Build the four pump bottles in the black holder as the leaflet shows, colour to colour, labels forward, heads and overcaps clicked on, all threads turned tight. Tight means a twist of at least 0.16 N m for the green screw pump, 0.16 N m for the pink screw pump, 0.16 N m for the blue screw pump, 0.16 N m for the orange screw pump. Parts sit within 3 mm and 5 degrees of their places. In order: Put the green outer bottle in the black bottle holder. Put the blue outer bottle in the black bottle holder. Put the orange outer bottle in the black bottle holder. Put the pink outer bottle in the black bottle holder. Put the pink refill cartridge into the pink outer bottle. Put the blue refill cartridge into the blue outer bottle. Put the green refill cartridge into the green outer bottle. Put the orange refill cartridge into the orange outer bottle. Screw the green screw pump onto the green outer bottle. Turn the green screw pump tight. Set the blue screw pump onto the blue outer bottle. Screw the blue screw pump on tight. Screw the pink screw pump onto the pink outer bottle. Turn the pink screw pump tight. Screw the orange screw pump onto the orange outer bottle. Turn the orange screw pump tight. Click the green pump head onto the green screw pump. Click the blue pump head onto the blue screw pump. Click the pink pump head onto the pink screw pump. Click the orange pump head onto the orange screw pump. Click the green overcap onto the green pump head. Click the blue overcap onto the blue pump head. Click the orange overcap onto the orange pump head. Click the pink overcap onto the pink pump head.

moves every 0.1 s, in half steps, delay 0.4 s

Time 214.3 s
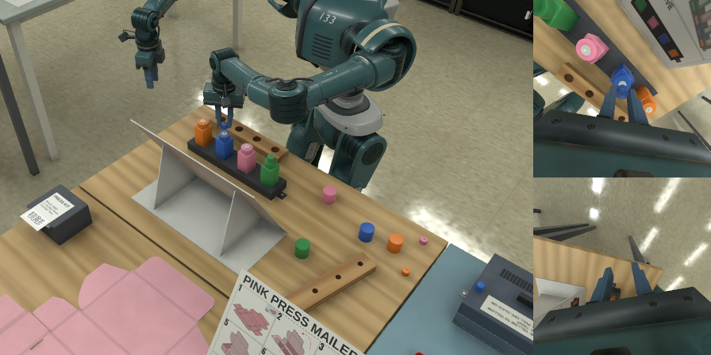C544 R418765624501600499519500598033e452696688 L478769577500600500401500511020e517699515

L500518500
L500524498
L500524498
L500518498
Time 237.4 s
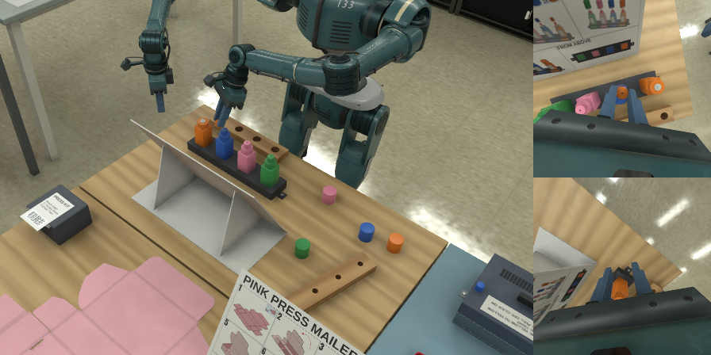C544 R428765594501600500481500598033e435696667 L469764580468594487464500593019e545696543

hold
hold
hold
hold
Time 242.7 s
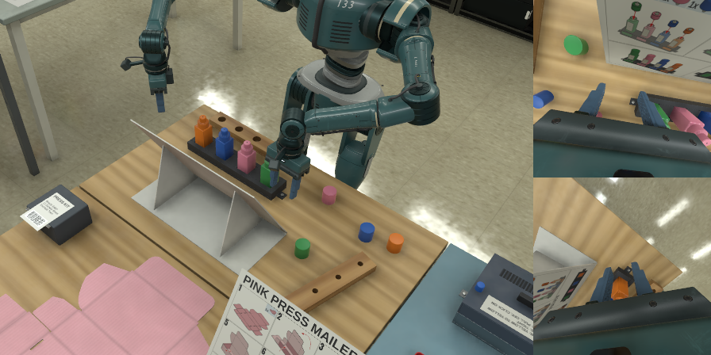C544 R428765594501600500481500598033e435696667 L522777514495600494422499562057e597699519

L518544451504488496500e478528503
L507526478e486516503
hold
hold
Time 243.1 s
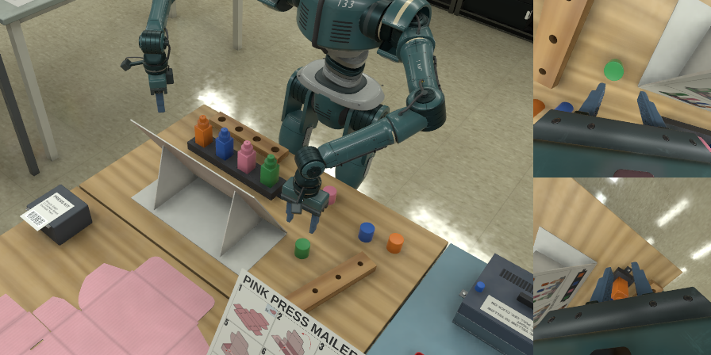C544 R428765594501600500481500598033e435696667 L532785494499600499415500552057e599703519

hold
hold
hold
L500500500
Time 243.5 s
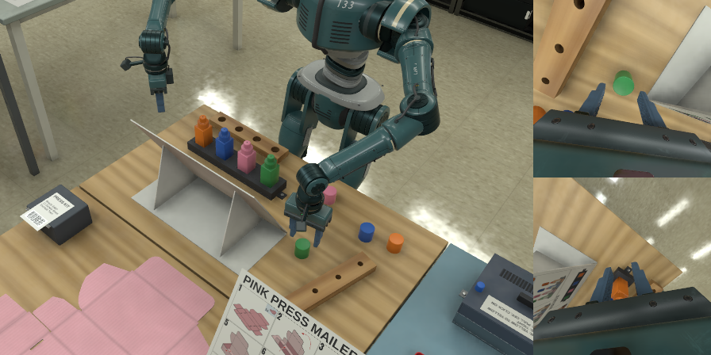C544 R428765594501600500481500598033e435696667 L533790490500600500413500549057e596707520

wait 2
L496512498
L494526496
L494540496
L498546498
L500536500
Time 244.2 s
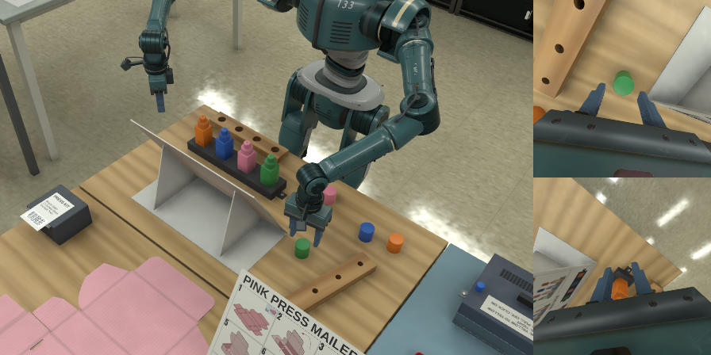C544 R428765594501600500481500598033e435696667 L533790490500600500413500549057e596706520

L502518500
L500506500
hold
hold
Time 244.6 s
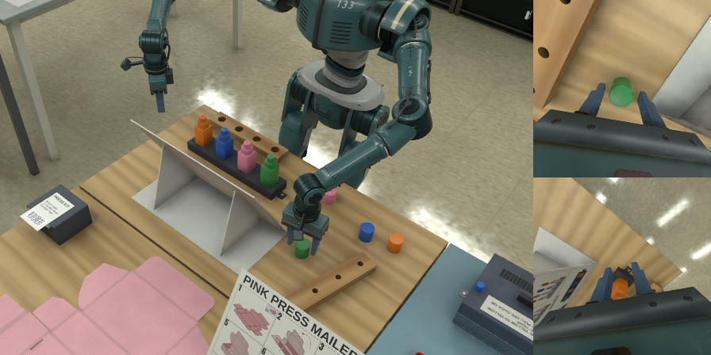C544 R428765594501600500481500598033e435696667 L532799489500600500413500549057e593711521

L500500500500500500460
L500500500500500500460
L500500500500500500460
L500500500500500500460
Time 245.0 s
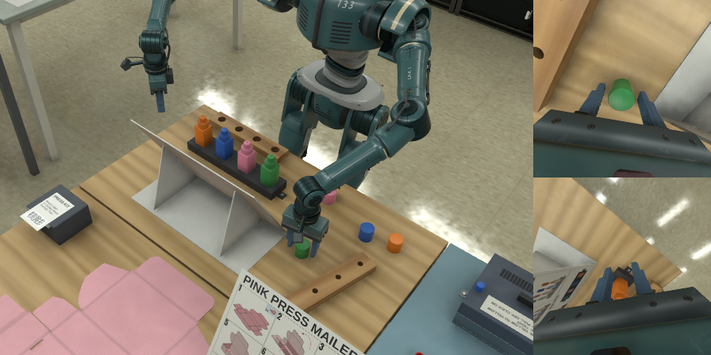C544 R428765594501600500481500598033e435696667 L532800489500600500413500549057e592712521

L500500500500500500461
hold
hold
hold
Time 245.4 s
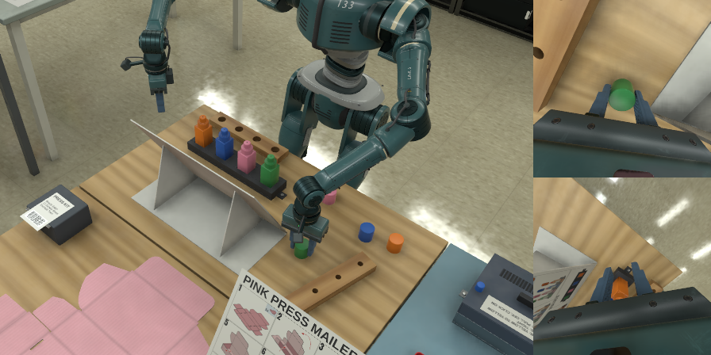C544 R428765594501600500481500598033e435696667 L532800489500600500413500549039e592712521

L500472504
L497444512
L488422535
L479414561
L472420581
L467432594
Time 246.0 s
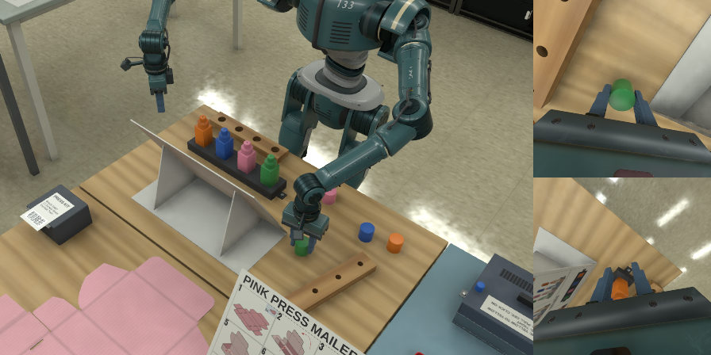C544 R428765594501600500481500598033e435696667 L532794490500600500413500549039e594709520

L463444602e484464499
L461450606
L463458610
L461464610500500500500
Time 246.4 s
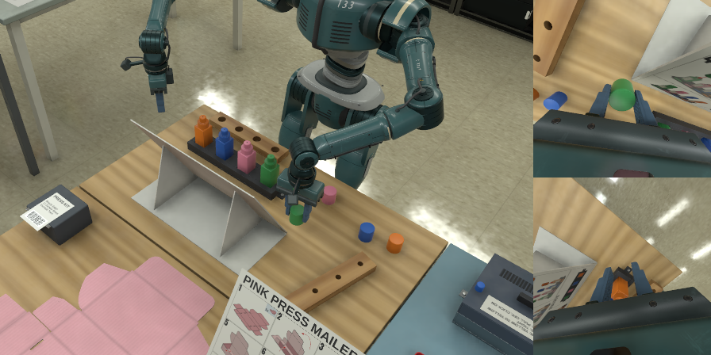C544 R428765594501600500481500598033e435696667 L527779504500600499413500549039e597702519

L461470610
L461478606
L470494586
L479506557
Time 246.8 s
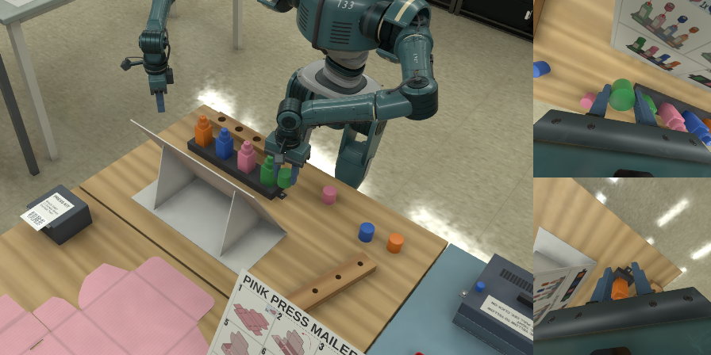C544 R428765594501600500481500598033e435697667 L518768531500600500413500549039e590694520

L489506529
hold
hold
hold
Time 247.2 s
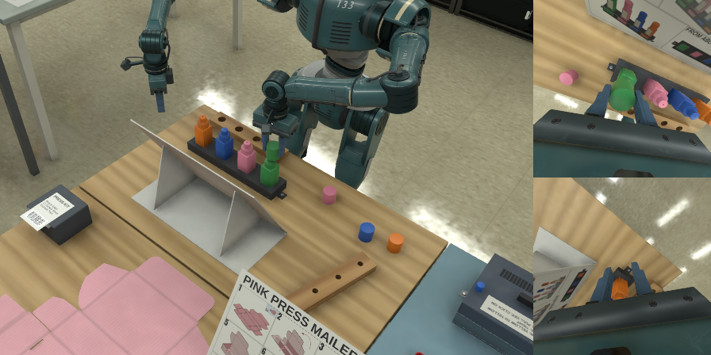C544 R427765594501600500481500598033e435697667 L512765548500600500413501549039e581693522

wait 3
L500510498
L500518496
L498526498
L498528498
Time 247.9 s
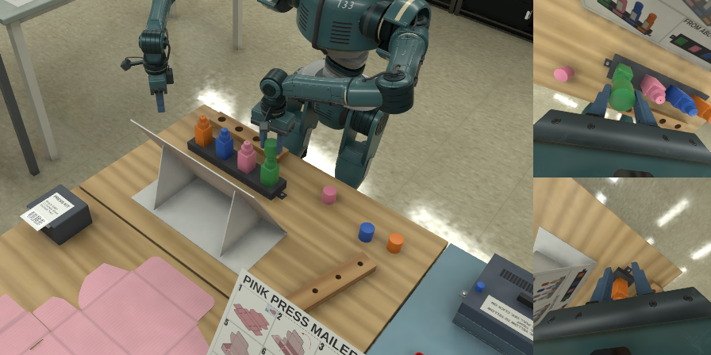C544 R428765594501600500481500598033e435697667 L511765550500600500413500549039e579694522

L500528500
L502526500
L500522500
L500520500
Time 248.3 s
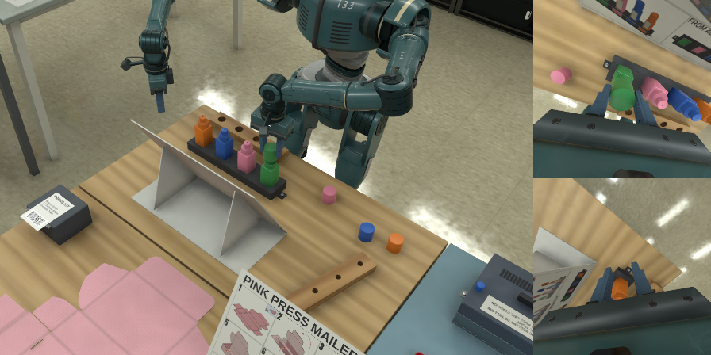C544 R428765594501600500481500598033e435697667 L511770550500600500413500549039e579696522

L500520500e494506502
L500522500e494506502
L500520500e494506502
hold
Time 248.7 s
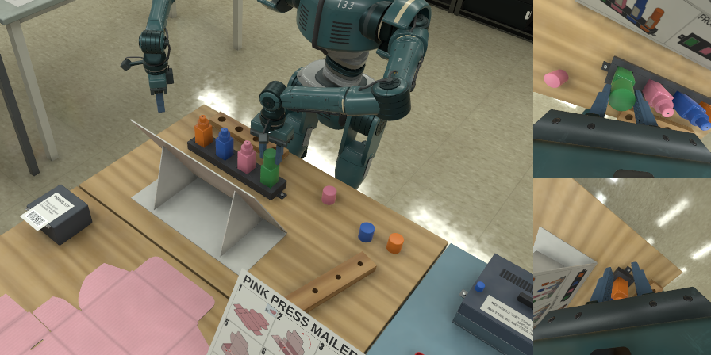C544 R428765594501600500481500598033e435697667 L511776550500600500413500549039e578699523

L500506500
L502492500
L500490500
L500490500
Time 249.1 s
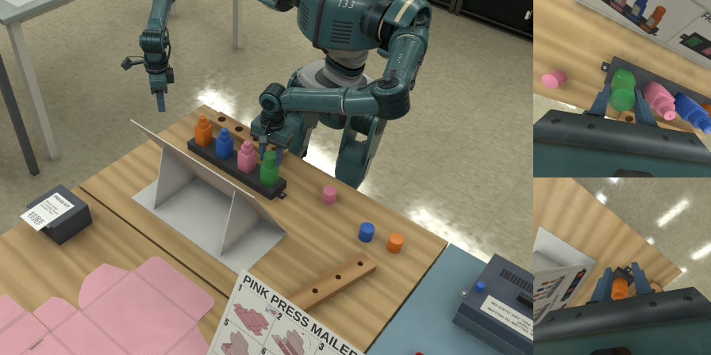C544 R428765594501600500481500598033e435696667 L511776550500600500413500549039e577699523

hold
hold
hold
hold
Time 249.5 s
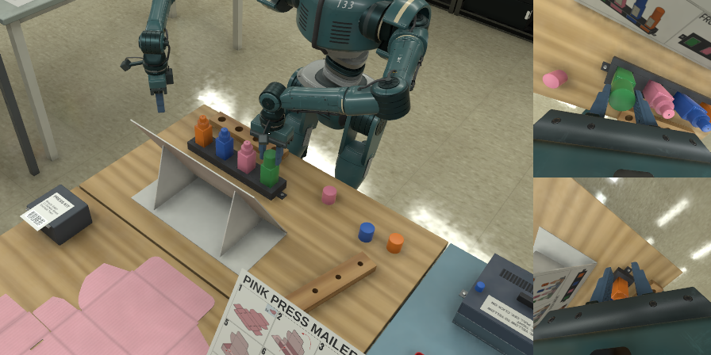C544 R427765594501600500481500598033e435696667 L511775550500600500413500549039e578698523

hold
L500506500
L500510500500500500512
L500508500
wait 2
L500496500
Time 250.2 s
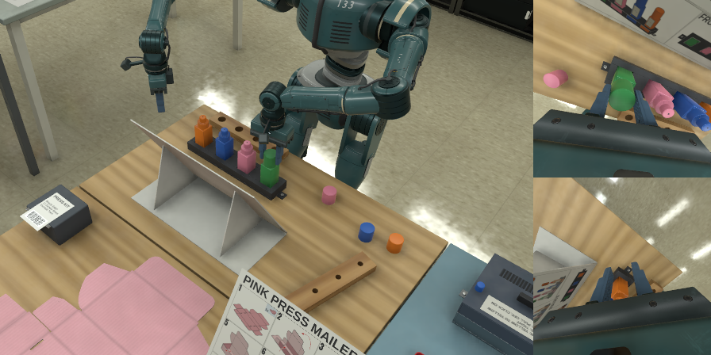C544 R428765594501600500481500598033e435696667 L511775550500600500413500549039e578698523

L500474500
L502452498500500500506
L517446489
L539452476
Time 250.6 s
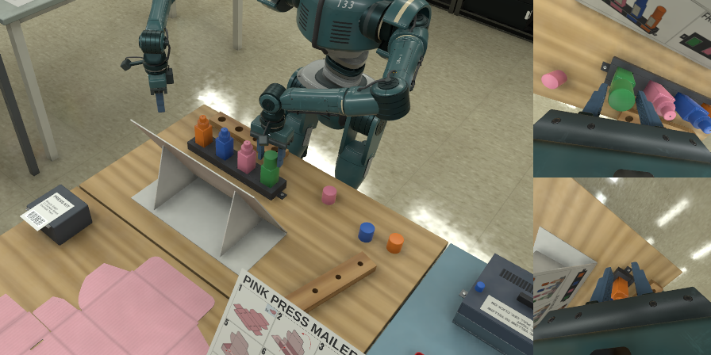C544 R428765594501600500481500598033e435696667 L511776550500600500413500549051e578699523

L566472457
L587494442
L595510437
L595516437
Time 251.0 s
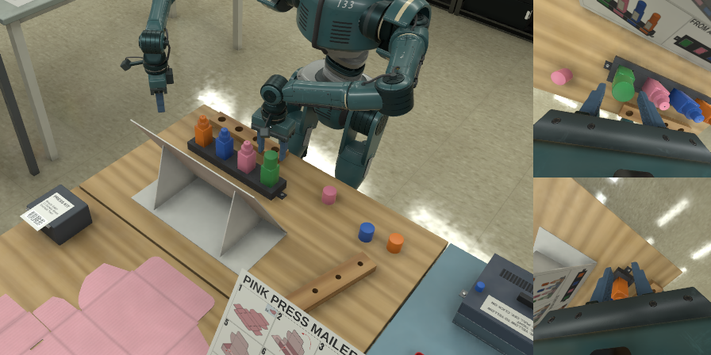C544 R427765594501600500481500598033e435696667 L514767548500600500413500549057e584693521

L593522437e600504507
Re500500500 L593528437e597504511
L593530437
L593534439
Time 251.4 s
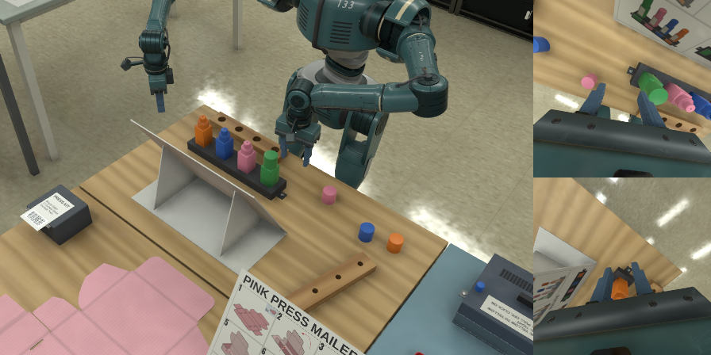C544 R428765594501600500481500598033e435696667 L532766536500600500413500549057e607694519

L591540441
L587542442
L585550444
L577556448
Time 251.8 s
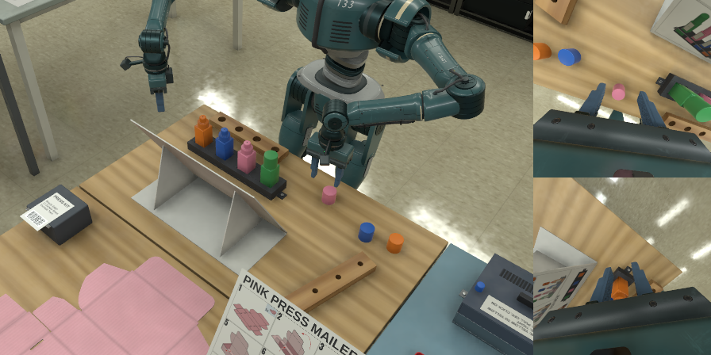C544 R427765594501600500481501598033e435696667 L550771524499600500413500549057e622695522

L554554463
L533546478
L514526491
L504508498
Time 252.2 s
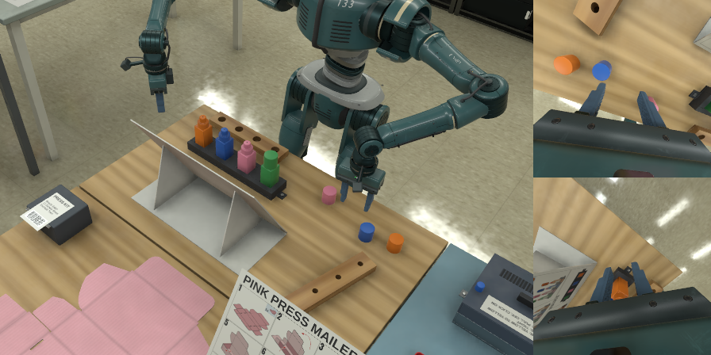C544 R428765594501600500481500598033e435696667 L572782510500600500413500549057e640699529

hold
hold
hold
hold
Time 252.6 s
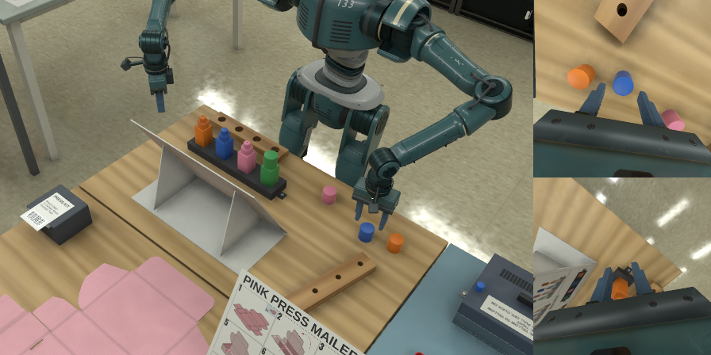C544 R428765594501600500481500598033e435696667 L578790506500600500413500549057e640701529

hold
L496512498
L494526496
L494540496
L498544498
L500534500e486506493
L502518500e490500495
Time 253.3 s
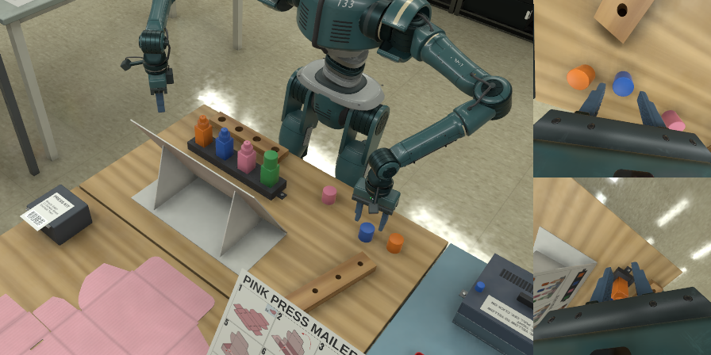C544 R428765594501600500481500598033e435696667 L577791505500600499413500549057e640701529

hold
hold
L500500500
L500500500500500500460
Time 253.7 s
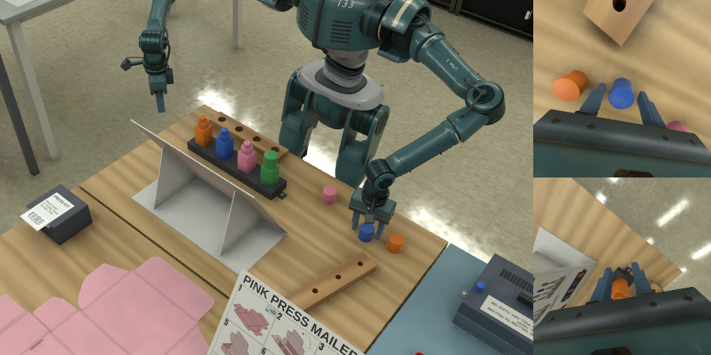C544 R428765594501600500481500598033e435697667 L577799505500600500413500549057e636703527

L500500500500500500460
L500500500500500500460
L500500500500500500460
L500500500500500500490
